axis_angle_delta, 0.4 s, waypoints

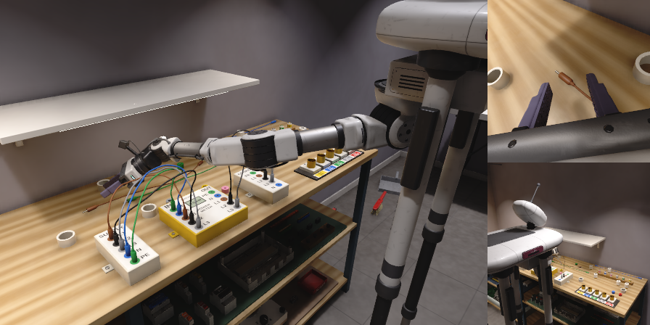R 884 531 61, 41 75 -52, 85 -52 -7, 47. Base. Camera -97 882 611, 64 -63 -43, -70 -71 0

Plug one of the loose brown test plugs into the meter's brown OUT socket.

position: -0.1 1.1 -1.2; rotation: -0.33 -0.83 0.44 3.4
base: 0.0 0.0 0.0
